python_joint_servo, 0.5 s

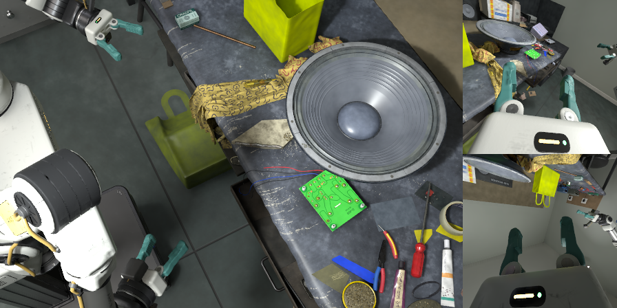R joints 21 30 -52 143 -104 -102 162, 279 -302 279, 76 59 -25, -64 62 -45, 62. L joints 96 64 62 135 -131 -41 -144, 395 168 267, 54 -84 -7, -84 -54 7, 72. Torso joints 680. Camera 301 -548 1189, 18 36 -92, 89 -46 -1
right.servo_j([0.371, 0.520, -0.907, 2.500, -1.809, -1.780, 2.833])
right.gripper.move(0.062)
left.servo_j([1.683, 1.123, 1.075, 2.353, -2.287, -0.716, -2.520])
left.gripper.move(0.072)
torso.move(0.680)

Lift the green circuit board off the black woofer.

right.servo_j([0.444, 0.926, -0.291, 2.409, -1.107, -1.803, 2.130])
right.gripper.move(0.015)
left.servo_j([1.684, 1.122, 1.073, 2.352, -2.289, -0.718, -2.519])
